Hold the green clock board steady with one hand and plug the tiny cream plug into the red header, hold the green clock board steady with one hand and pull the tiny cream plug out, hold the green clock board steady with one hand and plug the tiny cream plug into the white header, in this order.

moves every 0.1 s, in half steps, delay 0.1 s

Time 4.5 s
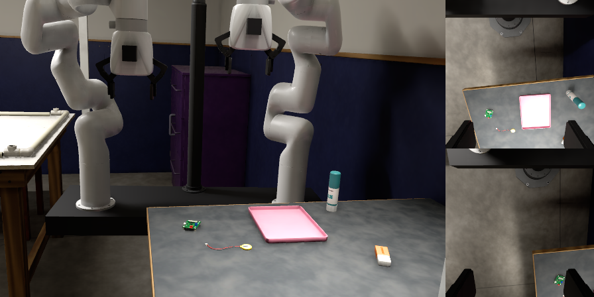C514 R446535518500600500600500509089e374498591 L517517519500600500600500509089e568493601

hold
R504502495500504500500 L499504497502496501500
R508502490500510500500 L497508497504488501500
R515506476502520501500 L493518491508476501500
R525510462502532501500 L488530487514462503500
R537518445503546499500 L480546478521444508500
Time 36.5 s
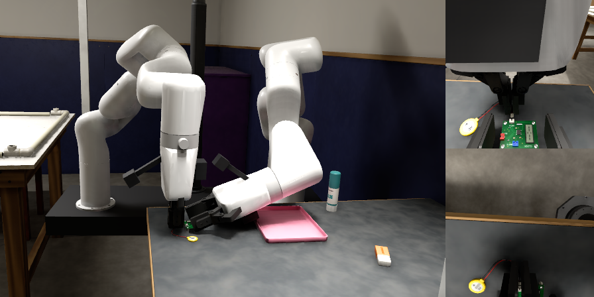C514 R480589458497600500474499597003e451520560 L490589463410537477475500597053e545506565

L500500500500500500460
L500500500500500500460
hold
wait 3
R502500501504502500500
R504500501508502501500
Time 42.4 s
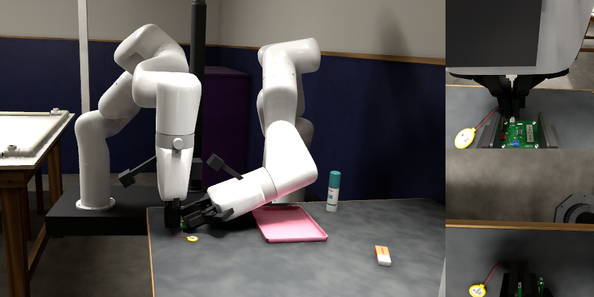C514 R478589457498600502476498597003e450519559 L486589462410537477475500597039e543507564

hold
R500498500
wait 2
L500500500
R502498501500498500512
hold
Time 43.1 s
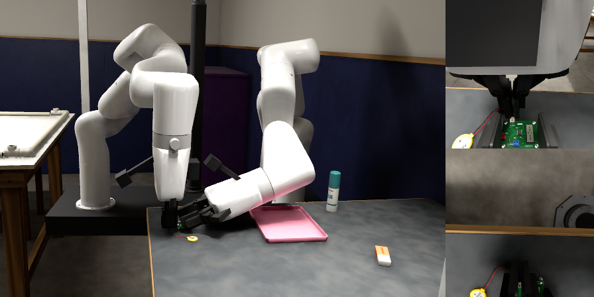C514 R477589457498600502476498597003e450519559 L485589462410537477475500597039e543507564

hold
hold
R496500499498502499500
R496498499496500499500
R496494499495500502500
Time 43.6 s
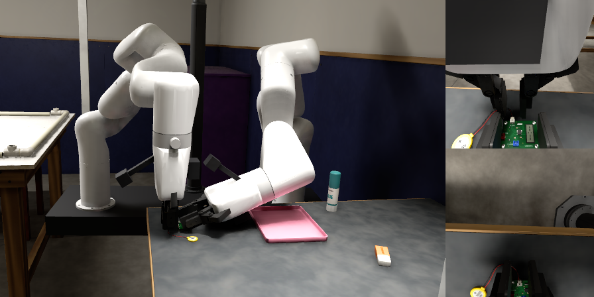C514 R477589457498600501476499597018e450519559 L485589462410537477475500597039e543507564

R496494499496500511500
R497500501497500514500
R498504499
R498504499
hold
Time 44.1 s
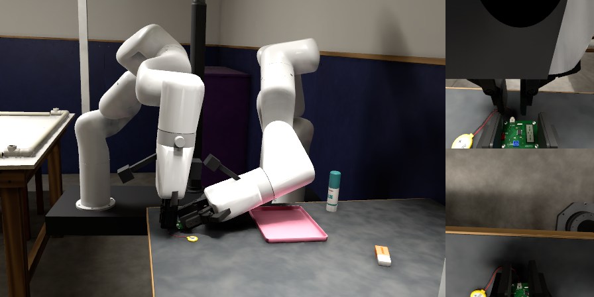C514 R476588457492600498476500597018e451520561 L485589462410537477475500597039e543507564

R501504503 L500500500
hold
R500502500
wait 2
R503500499
R503502499498498499488
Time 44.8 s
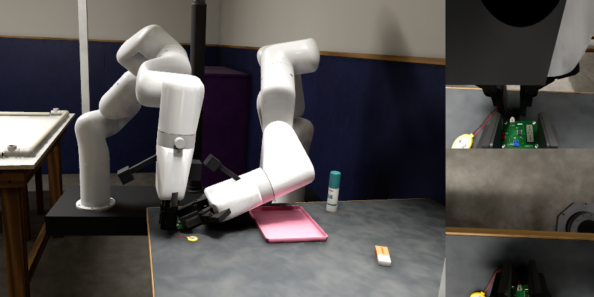C514 R476589457492600498476500597018e451520561 L485589462410537477475500597039e543507564

hold
hold
hold
hold
R502500501501500496500
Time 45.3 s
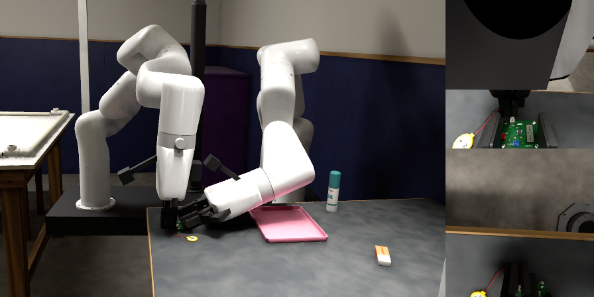C514 R477589457492600497475501597002e451520561 L485589462410537477475500597039e543507564

R502502501503500492500
R502502501503500491500e498498499
R504502501503500492500 L497500501
R509502503500498494500 L492500504
R515500506 L485498507500502500500
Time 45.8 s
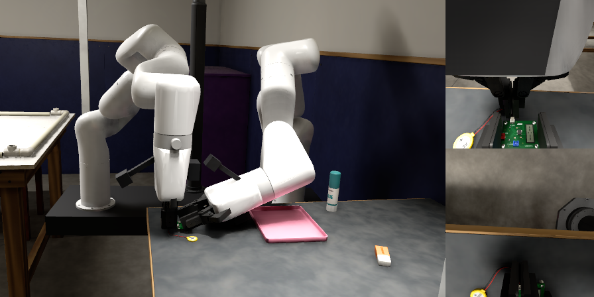C514 R477589457498600499475500597001e451519561 L485589462410537477475500597039e543507564

R524500511501496496497 L479498511501504503500
R532500512 L472498513501506503500
R536500513501494496500 L465498513500508504500
R539500515 L460496515
R539500515500494494500 L458496516
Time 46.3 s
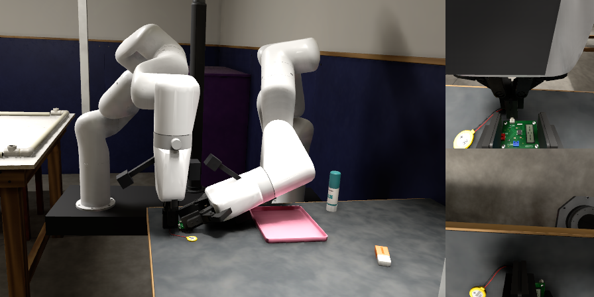C514 R478589458498600499474500597000e451519561 L486589462410538477475499597039e543507564

R543500516 L455496518500510504500
R543502516 L451496516
R546502515
L451496516
R541502515 L454496515
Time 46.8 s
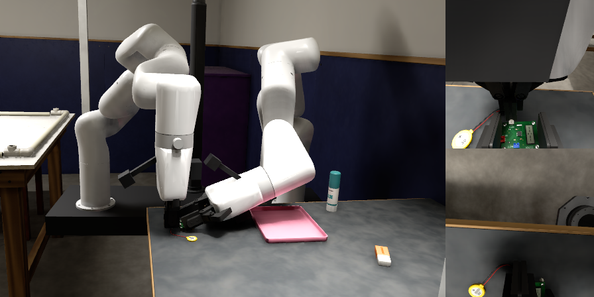C514 R478589458498600499474501597000e451519561 L486589463411538477475499597039e543507565

R530502511 L462496511498508506500
R518502504501498496500 L473498505499506504500
R506500500501500498500 L480498501499504504500
R501500498500500500503 L488500498499502502500
R501500498 L490500498499500502500
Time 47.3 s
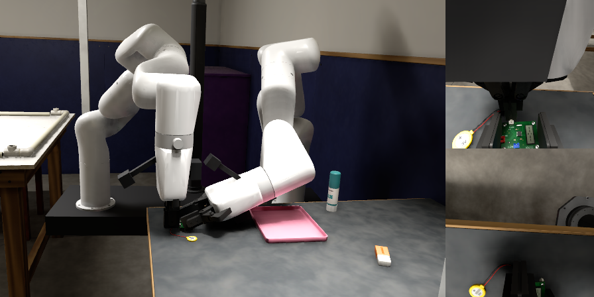C514 R478589458498600499474500597000e451519561 L485589462410538477475499597039e543507564

R502502501 L494500498
R501502503501502498500 L499500497
R499502502 L501500496
L504500495
R498500499
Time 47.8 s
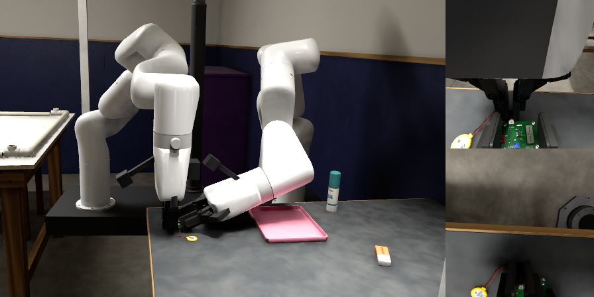C514 R478589457499600499475501597008e450519561 L485589462410537477475500597039e543507564

hold
hold
hold
R503500497499494504500
R508498496500488506500
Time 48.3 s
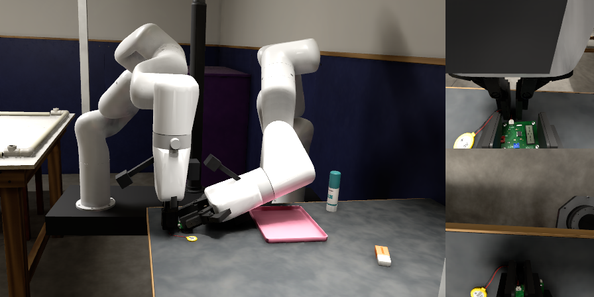C514 R477589457498600499473501596008e450519561 L485589462410537477475500597039e543507564

hold
hold
L497500501
R500500500500500500492
hold
hold
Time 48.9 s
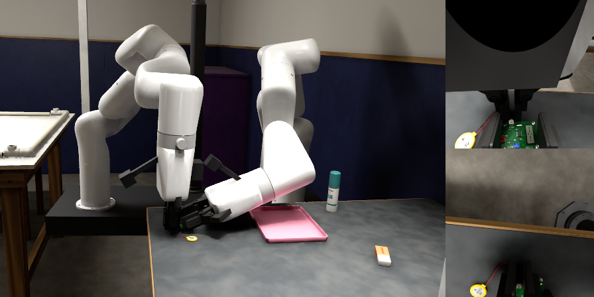C514 R478589457496600499470500595006e451520560 L485589461410537477475500597039e543507564

L500500500500500500500
R500500500
R496500499
hold
hold
hold
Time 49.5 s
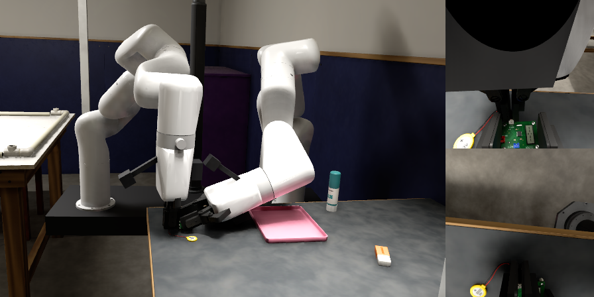C514 R478589457496600499470500595003e451520560 L485589462410537477475500597039e543507564

hold
R501500498498500499512
hold
hold
R502500501
hold
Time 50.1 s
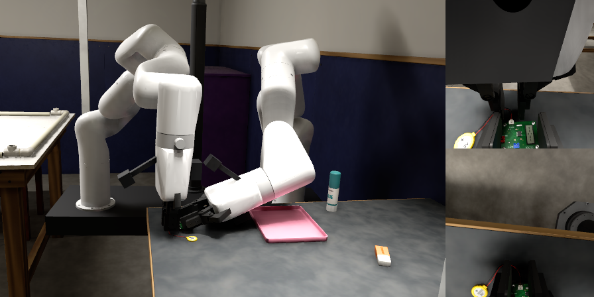C514 R478589457496600498470501595018e451519560 L485589462410537477475500597039e543507564

R498492499
R494478498
R489458496 L500500500500510500500
R484444496 L503500499500518500500
R483438494 L507500498500524500500
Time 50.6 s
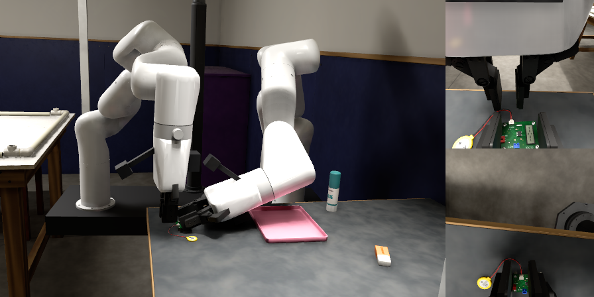C514 R476582456496600498470501595018e448517560 L485589461409537482481500598039e543509562

R483434494e487494489 L504500500500524500517
R481434493502500501500
R482438496 L502500501500506500500
R486452497
R491472497 L502500501
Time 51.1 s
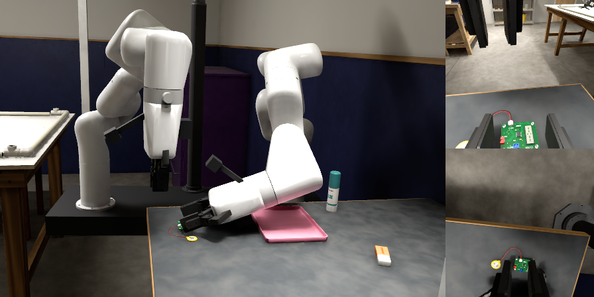C514 R472566455496600498470501595018e445516558 L486589461407537493492500600056e543512558

R496488499 L504488501
L512472502
L530450500e510482519
L544440501
L550432503
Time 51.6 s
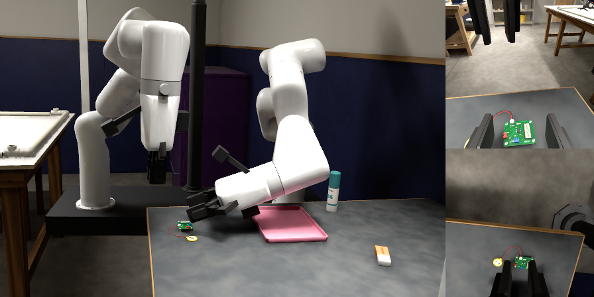C514 R471564454496600499470500595018e444515556 L490582462407537492492500600056e545510560

L552438504
L544452503
L531468503
L512484502
hold
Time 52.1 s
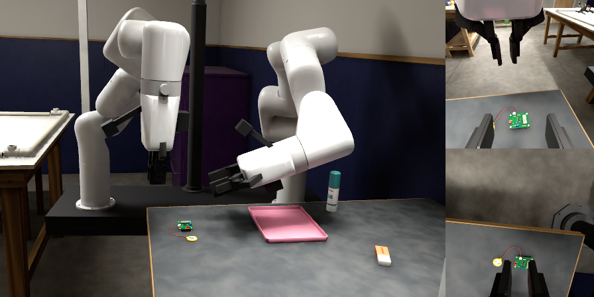C514 R471564455496600499470500595018e444515556 L501569463407537493492500600056e551504565

hold
hold
hold
hold
hold
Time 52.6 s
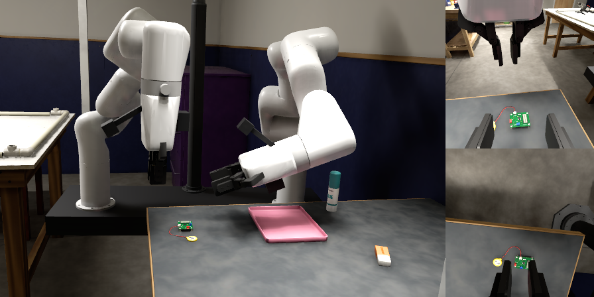C514 R471564454496600499469500595018e444515556 L501569463407537493492500600056e551504565

hold
hold
hold
hold
hold
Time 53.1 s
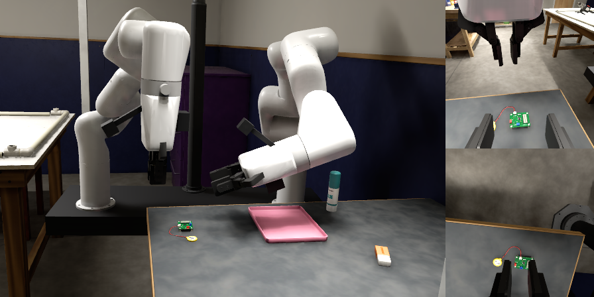C514 R471564454496600499469500595018e444515556 L501569463407537493492500600056e551504565

done
